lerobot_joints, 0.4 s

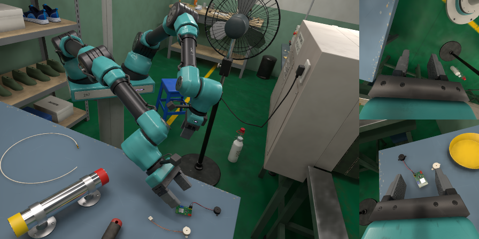R joints -10 78 35 22 20 127, 967 -24 71, 72 46 -52, 57 -82 5, 68. L joints -12 56 68 -7 65 -104, 741 114 110, -13 -21 -97, -87 50 1, 44. Camera 1316 -299 630, -70 45 -55, 46 88 14
{"right_j1.pos": -10.1, "right_j2.pos": 77.9, "right_j3.pos": 34.7, "right_j4.pos": 22.4, "right_j5.pos": 19.6, "right_j6.pos": 126.6, "right_grip.pos": 72, "left_j1.pos": -11.7, "left_j2.pos": 56.4, "left_j3.pos": 67.5, "left_j4.pos": -6.9, "left_j5.pos": 65.3, "left_j6.pos": -103.6, "left_grip.pos": 46}

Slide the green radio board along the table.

{"right_j1.pos": -11.1, "right_j2.pos": 80.5, "right_j3.pos": 34.0, "right_j4.pos": 15.4, "right_j5.pos": 13.8, "right_j6.pos": 139.8, "right_grip.pos": 72, "left_j1.pos": -11.4, "left_j2.pos": 57.4, "left_j3.pos": 66.7, "left_j4.pos": -6.6, "left_j5.pos": 65.5, "left_j6.pos": -109.7, "left_grip.pos": 46}
